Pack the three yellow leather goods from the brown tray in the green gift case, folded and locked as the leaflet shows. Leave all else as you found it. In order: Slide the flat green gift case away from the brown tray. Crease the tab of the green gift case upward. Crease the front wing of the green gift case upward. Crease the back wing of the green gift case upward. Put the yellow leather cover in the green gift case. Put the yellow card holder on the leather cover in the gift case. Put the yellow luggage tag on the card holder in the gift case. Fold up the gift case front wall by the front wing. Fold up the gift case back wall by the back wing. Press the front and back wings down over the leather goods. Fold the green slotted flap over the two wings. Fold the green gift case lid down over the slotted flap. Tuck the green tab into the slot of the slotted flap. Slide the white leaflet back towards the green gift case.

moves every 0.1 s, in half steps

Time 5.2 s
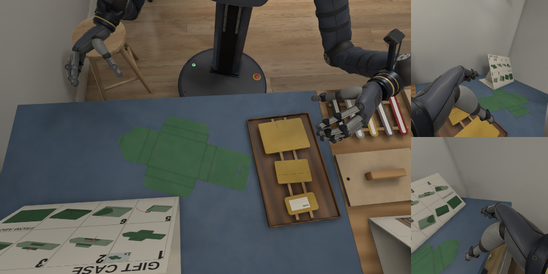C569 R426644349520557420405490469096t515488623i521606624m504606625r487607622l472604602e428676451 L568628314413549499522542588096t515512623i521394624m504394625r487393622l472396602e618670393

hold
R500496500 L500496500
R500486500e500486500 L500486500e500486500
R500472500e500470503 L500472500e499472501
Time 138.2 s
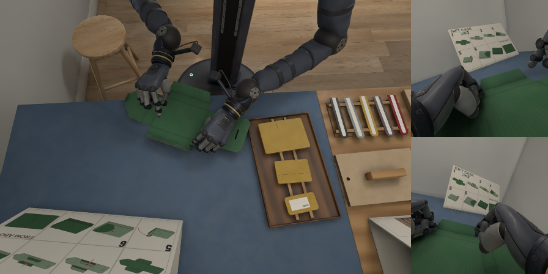C569 R468660329504572430455439435000t523545580i518548624m506543575r490540566l477539560e439647450 L493673310438574472525553581000t521456580i518454624m506457574r490460566l478461560e597647386

R493554510t499499500
R493556510t499499500 Li499500500
R496544504t499500500
R497534500
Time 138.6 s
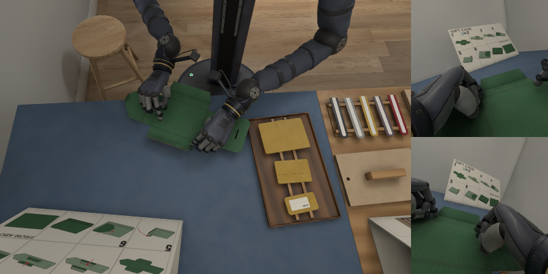C569 R467671331504572430455439435000t521544580i517548624m506543574r490540566l477539560e441647453 L493673310438574472525553581000t521456580i517454624m506457574r490460566l478461560e597647386

R499526499 Li499500500
R500514500 Li499499500
R500506500e496500496
hold
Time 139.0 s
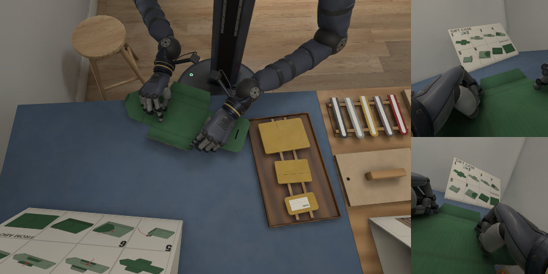C569 R467673331504571430455439435000t521544580i517549625m506543574r490540566l477539560e442647454 L493673310438574472525553581000t521456580i517453624m506457574r490460566l478461560e597647386

Ri500499500 Li499499500
R498506496 L498512496
R488506486i500498499 L488512486501498499500i499498500
R478506474501498499500 L478512474501496499500
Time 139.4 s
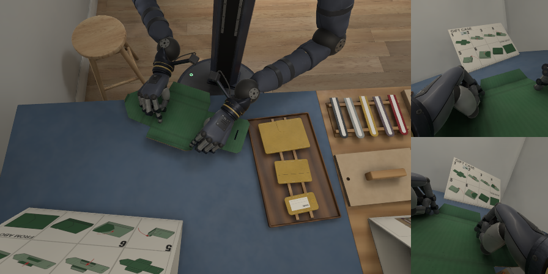C569 R466673330504571430455439435000t521544580i517547624m506544574r490540566l477539560e441647453 L492673309439573471524553581000t521456580i518454624m506457574r490460566l478461560e596648385

R473506467i500498499 L470512467501494499500
R473508467503496500500i500501501 L469512466
R473508470 L470512467501496499500i498496501
R472508469501498501500 L473512467501494499500
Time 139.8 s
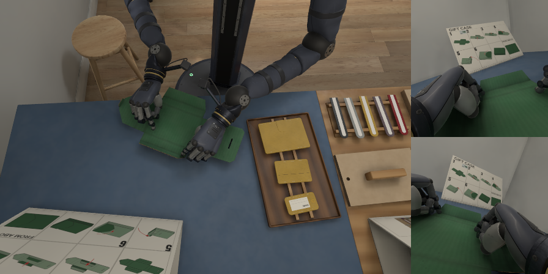C569 R461673324506572430456439434000t521544580i517548624m506543574r490540566l477539560e437647448 L486673302439573469521553582000t521456580i517454624m506457574r490460566l478461560e588649382

R472508469501496501500i500499500 L473510467i498495501
R472506469 L475510469501496499500i498494501e468496479
R473506470501498499500 L482510478
R475506471500498500500e479494475 Li498493501
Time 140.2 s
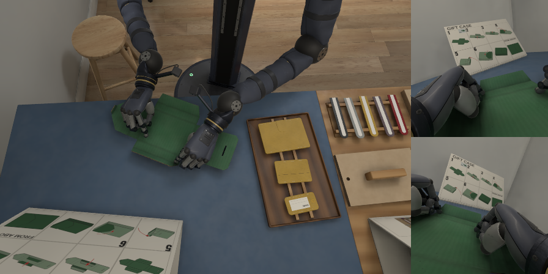C569 R456673318508571430458439433000t521544580i518546624m506543574r490540566l477539560e434646443 L481673297440573468520552583000t521456580i517453624m506457574r490460566l478461560e581648378

R481506482501498501500i499501500e482494484 Li497493502
Re494498495 Li497492501
hold
Ri499502501 Li498495500
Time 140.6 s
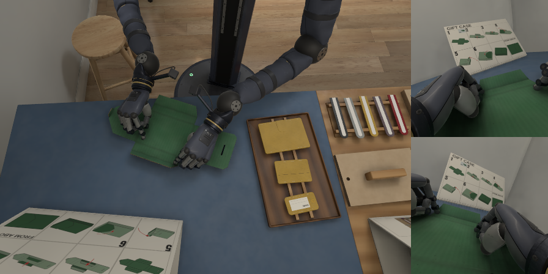C569 R454673316509572431459439432000t521544580i518546624m506543574r490540566l477539560e431646441 L481673297440573468520552583000t521456580i517450625m506457574r490460566l478461560e581648378

hold
Li498495501
R497504497i499503501 L500506497
R497490497i499502501 L501488496
R494472500503498497500 L507468495506500497500
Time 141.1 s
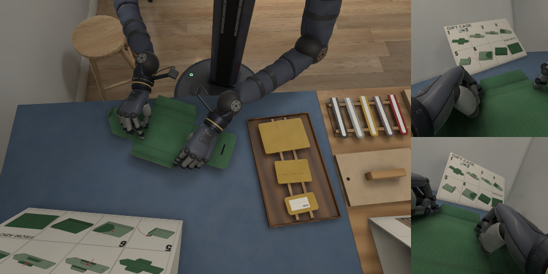C569 R454672316508572431459440432000t521544580i517549625m506543574r490540566l477539560e431645441 L482672297441574468520552583000t521456580i517449625m506457574r490460566l478461560e582648378

R481456509506492487500 L528448502518502498500i499499500
R461452522514488475500i500499500 L553440510535504497500i500502499
R452454529520484469500 L566442514547504496500i500502499
R448458531521480465500e376388503 L570446515551506495500
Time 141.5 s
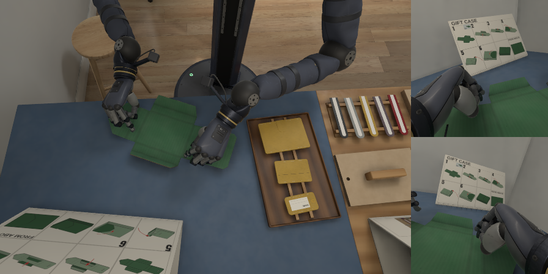C569 R447663320526575439456453423000t521544580i517548625m506543574r490540566l477539560e412633442 L492660299442580487522531592000t521456580i517453624m506457574r490460566l478461560e597639364

R446462532522478464500 L571446514551508495500
R448464531521480465500 L567450513547506496500i500498501
R453468528520484469500 L543468509530504497500
R460472523517486472500
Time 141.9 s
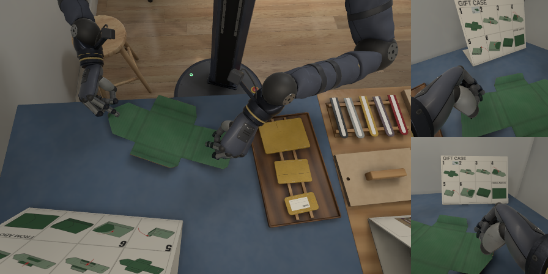C569 R438655328552573457459477412000t521544580i517547624m506543574r490540566l477539560e391607441 L505651303444582514526501597000t521456580i518453624m506457574r490460566l478461560e610625355

R463476520513488477500 L501498501
R475486512508492485500
R490496505
hold
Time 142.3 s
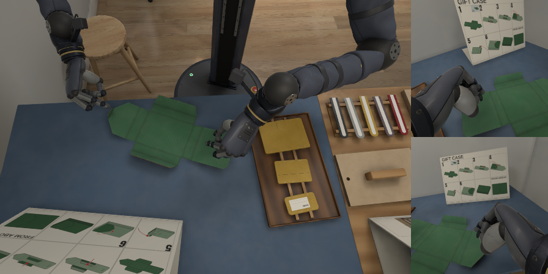C569 R432651331563569465462487408000t521544580i517547624m506543574r490540566l477539560e386592440 L505651303444582515526500596000t521456580i518452625m506457574r490460566l478461560e610625355

hold
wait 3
R501500501
hold
hold
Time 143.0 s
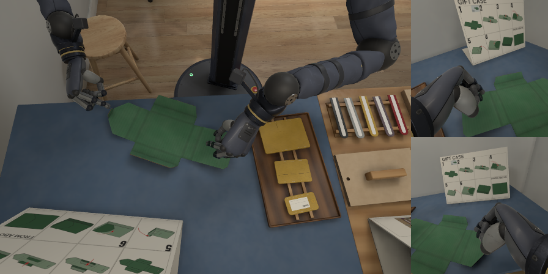C569 R433651331563569465463487408000t521544580i517547624m506543574r490540566l477539560e386593440 L505651303444582515526500596000t521456580i518452625m506457574r490460566l478461560e610625355

hold
Lt500500502i499497501
Lt500501515i498483504
Lt497517537i497468504
Lt495545541i498451499
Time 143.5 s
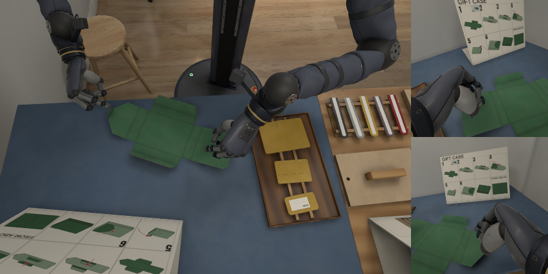C569 R433651331563569465463487408000t521544580i517547624m506543574r490540566l477539560e386593440 L505651303444582515526500596004t519462607i515429629m506457574r490460566l478461560e610625355

Lt495552527i500462497l501500500
Li501473495
Lt499519498
Lt500508498
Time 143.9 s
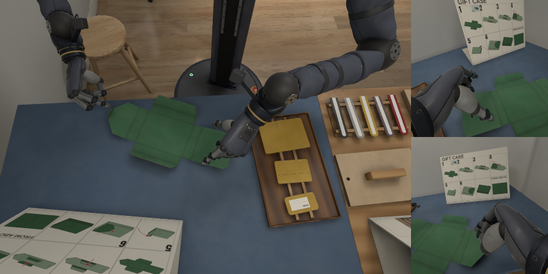C569 R433651331563569465463487408000t521544580i517547624m506543574r490540566l477539560e386593440 L505651303444582515526500596068t515510624i516396624m506457574r490460566l479461560e610625355

Lt500504499
hold
L507500501
L542500511500492500500
L577500522500482500500
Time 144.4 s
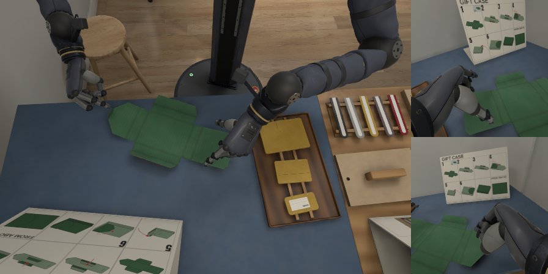C569 R432651331563569465463487408000t521544580i517547624m506543574r490540566l477539560e386593440 L509651304444582514524500597072t515512623i516395624m506457574r490460566l479461560e614624357

L598502530500478500500
L605502531501478501500
L606502529501478501500e589448560
R500500500 L606502529501478499500
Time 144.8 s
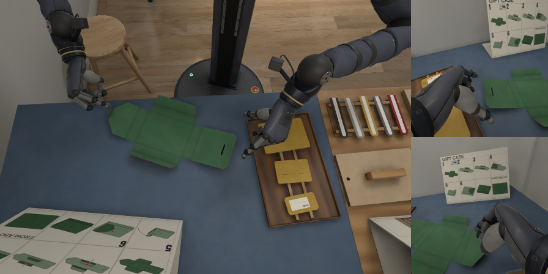C569 R433651331563569465463487408000t521544580i517547624m506543574r490540566l477539560e386593440 L531651310442581504507500600072t515512623i516395624m506457574r490460566l479461560e633617370

L606502529501478499500
L605502531500478500500
L600502529500478500500
L593502526500480500500e549366518
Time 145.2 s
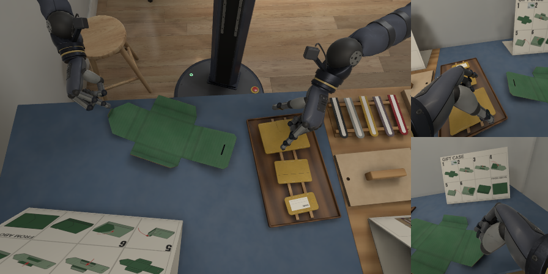C569 R433651331563569465463487408000t521544580i517547624m506543574r490540566l477539560e386593440 L555651316443582494489500599072t515512623i516395624m506457574r490460566l479461560e649597383

L559502519500488500500e527390495
L520500508
hold
hold
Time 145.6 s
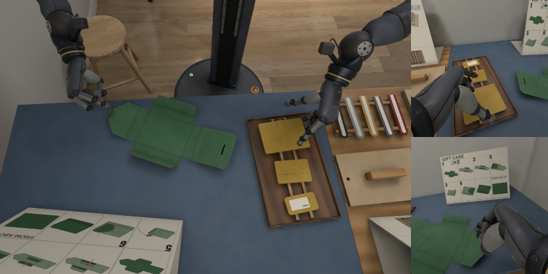C569 R433651331563569465463487408000t521544580i517547624m506543574r490540566l477539560e386593440 L562651318443582491484500599072t515512623i516395624m506457574r490460566l479461560e652583382

hold
hold
Lt500504499i506494498
hold
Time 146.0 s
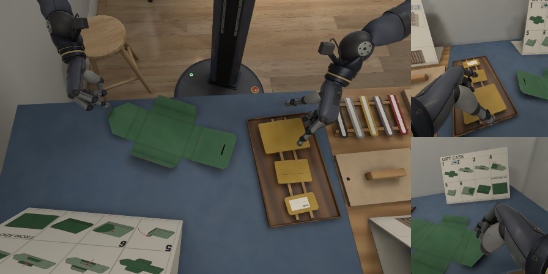C569 R433651331563569465463487408000t521544580i517547624m506543574r490540566l477539560e386593440 L562651318443582491484500599075t515514622i519393623m506457574r490460566l479461560e652583382

hold
hold
hold
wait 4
L501534496
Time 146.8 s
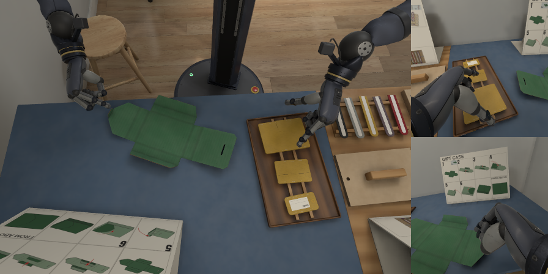C569 R433651331563569465463487408000t521544580i517547624m506543574r490540566l477539560e386593440 L562652318443582491484500599078t515516621i521391623m506457574r490460566l479461560e652583382

L501568493500498500500
L500570494
L499558499
L499546501
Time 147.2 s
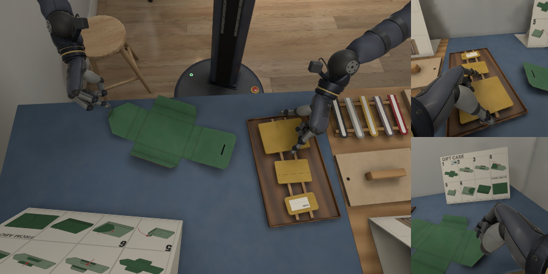C569 R433651331563569465463487408000t521544580i517547624m506543574r490540566l477539560e386593440 L562667317443582491483500599078t515516621i521390623m506457574r490460566l479461560e649599387

L499536501
L500520500
hold
Lt499500500
hold
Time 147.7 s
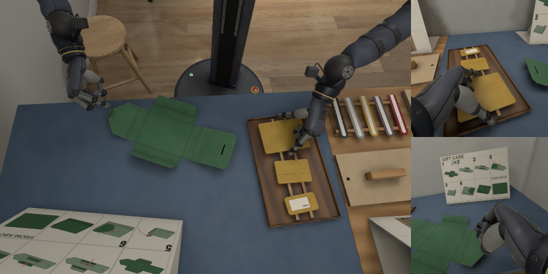C569 R433651331563569465463487408000t521544580i517547624m506543574r490540566l477539560e386593440 L562670317443582491483500599078t516517621i521390623m506457574r490460566l479461560e648603388

Lt500492503i494508502
Lt500484503i494515503
Li495513502
Lt499495502i498499500
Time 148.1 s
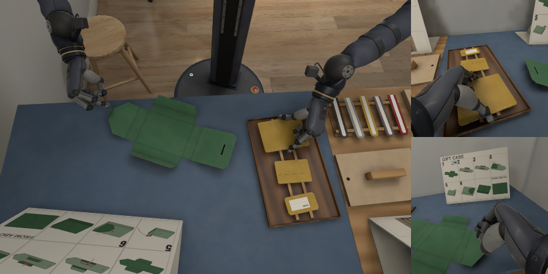C569 R433651331563569465463487408000t521544580i517547624m506543574r490540566l477539560e386593440 L562670317443582490483500599068t516512621i516401626m506457574r490460566l479461560e648603388

Lt499491504i499502501m500500498r500500498l500499498
Lt499489504i500505501m500500497r500500497l501500497
Lm500500497l501499497
Lt498488503i500507502m500500497r500500497l501499497
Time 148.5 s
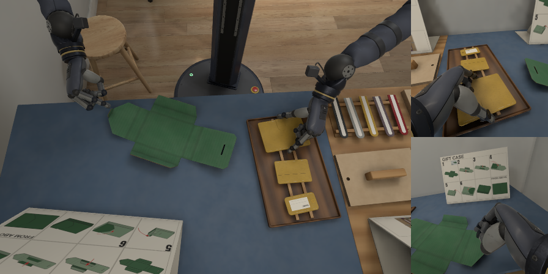C569 R433651331563569465463487408000t521544580i517547624m506543574r490540566l477539560e386593440 L562670317443582491483499599068t516512623i516401626m506457571r490460563l479461557e648602388

Lt497486503i500509502m500500497r500500497
Lm500500497l500500498
Lm500500497r500500497l500500498
L500498500
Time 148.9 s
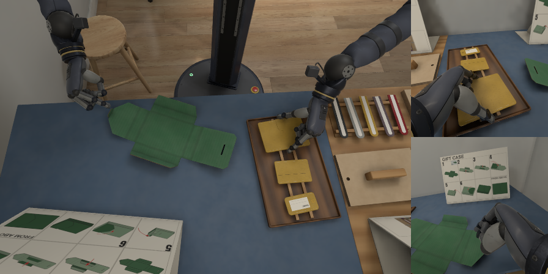C569 R433651331563569465463487408000t521544580i517547624m506543574r490540566l477539560e386593440 L562670317443582491483499599067t516511623i516401626m506456568r490460560l479460554e648602388

L501474499m500500497r500499497l500499498
L497448497
L482436499500504500500t501489502m500500497r500499498l500499498
L459438500500508500500
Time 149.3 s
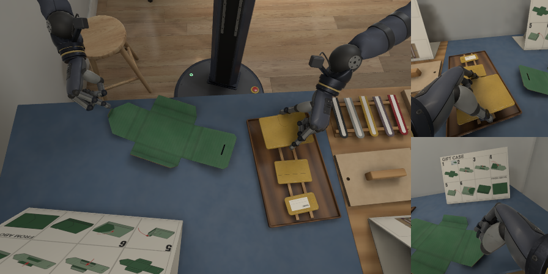C569 R433651331563569465463487408000t521544580i517547624m506543574r490540566l477539560e386593440 L560659317443582492485500599066t514509624i516400626m506456564r490459557l478459552e650596385

L426458500500512500500
L395482502500518500500m500499499r500499499l500499499
L380494501500522500500e432602456
L377498501500522500500e421592450
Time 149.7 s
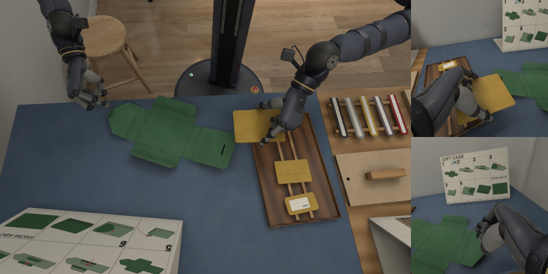C569 R433651331563569465463487408000t521544580i517547624m506543574r490540566l477539560e386593440 L536655318443582500499500600067t514510623i516400626m506456563r490458556l478458551e640612378

L378498503499520501500e414580449
L381498503499520501500
L381496503500522500500
L380496501500522500500
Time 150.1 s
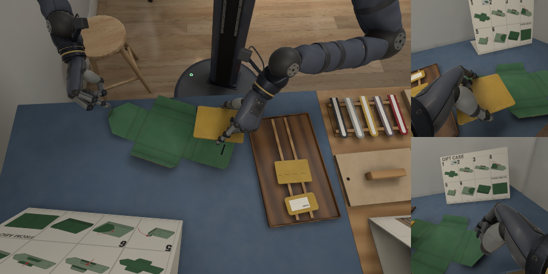C569 R433651331563569465463487408000t521544580i517547624m506543574r490540566l477539560e386593440 L509655319443582509515500599067t514510623i516400626m506456563r490458556l478458551e619628367

L380498501500520500500
L381500503500518500500
L386504504499518501500e403514460
L394514503499516501500
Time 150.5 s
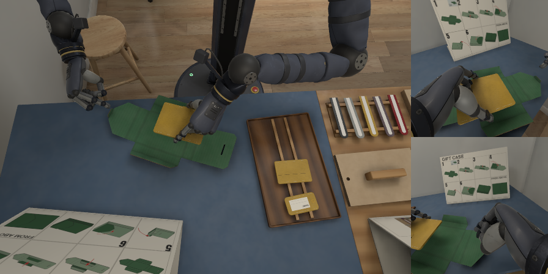C569 R433651331563569465463487408000t521544580i517547624m506543574r490540566l477539560e386593440 L483656319445582517530500595067t514510623i516400626m506456563r490458556l478458551e596634357

L415534501500510500500
L436548501
L467534500
L493514502
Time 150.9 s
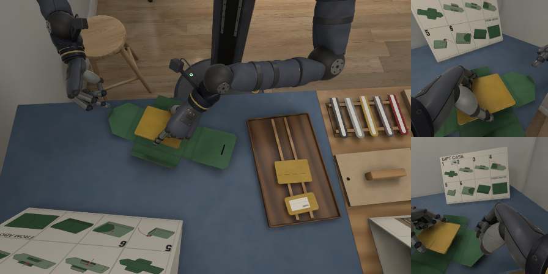C569 R433651331563569465463487408000t521544580i517547624m506543574r490540566l477539560e386593440 L471663320446582519533500594067t514510623i516400626m506456563r490458556l478458551e583636356

hold
hold
hold
hold
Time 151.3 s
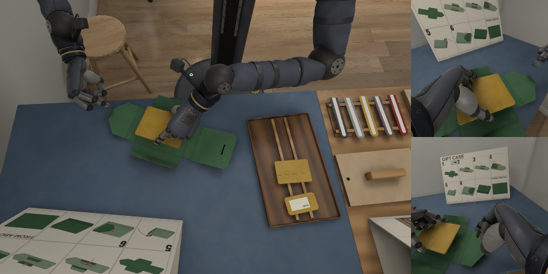C569 R433651331563569465463487408000t521544580i517547624m506543574r490540566l477539560e386593440 L472663320446582519532500595067t514510623i516400626m506456563r490458556l478458551e583637356

L500520500
L500540500
L500542500
L500530500
